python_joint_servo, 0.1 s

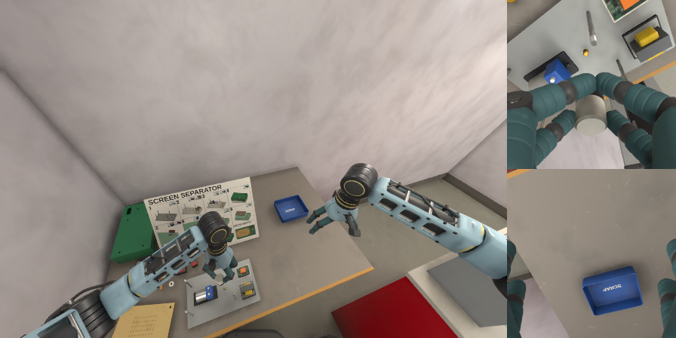R joints 46 61 -55 116 70 -94 -42, 418 -258 267, 0 0 -100, 0 100 0, 112, tips 19 -66 131, 19 66 131, -19 66 131, -19 -66 131. L joints 18 27 -49 109 42 -106 129, 315 106 145, -21 -1 -98, -27 -96 7, 0, tips 19 9 127, 19 -4 125, -19 -19 131, -19 19 130. Torso joints 935. Base. Head 0 43. Camera 136 -1 791, 73 0 -68, 0 -100 0
right.servo_j([0.795, 1.063, -0.957, 2.020, 1.215, -1.637, -0.742])
right.gripper.move(0.112)
right.move_thumb(0.019, -0.066, 0.131)
right.move_index(0.019, 0.066, 0.131)
right.move_middle(-0.019, 0.066, 0.131)
right.move_ring(-0.019, -0.066, 0.131)
left.servo_j([0.307, 0.472, -0.860, 1.906, 0.727, -1.846, 2.248])
left.gripper.move(0.000)
left.move_thumb(0.019, 0.009, 0.127)
left.move_index(0.019, -0.004, 0.125)
left.move_middle(-0.019, -0.019, 0.131)
left.move_ring(-0.019, 0.019, 0.130)
torso.move(0.935)
base.move(0.000, 0.000, 0.000)
head.move(0.000, 0.751)

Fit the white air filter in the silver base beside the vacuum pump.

left.servo_j([0.294, 0.464, -0.879, 1.843, 0.699, -1.784, 2.221])
left.move_thumb(0.019, 0.007, 0.126)
left.move_index(0.019, -0.001, 0.124)
left.move_middle(-0.019, 0.001, 0.123)
left.move_ring(-0.019, 0.000, 0.123)
